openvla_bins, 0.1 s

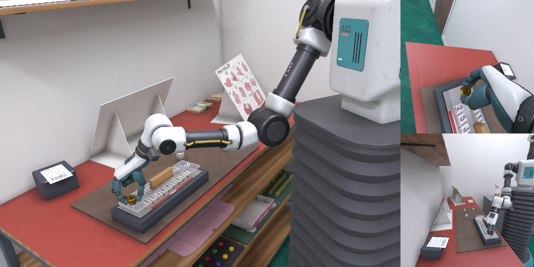R -197 186 979, 8 92 39, -99 12 -8, 21, tips 15 30 124, 24 65 125, 6 67 125, -10 42 56, -22 41 51. Base. Camera 637, -7 -91 -40

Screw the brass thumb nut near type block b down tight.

128 128 128 130 162 143 17 128 126 129 128 129 128 128 130 128 129 129 128 128 128 128 128 128 128
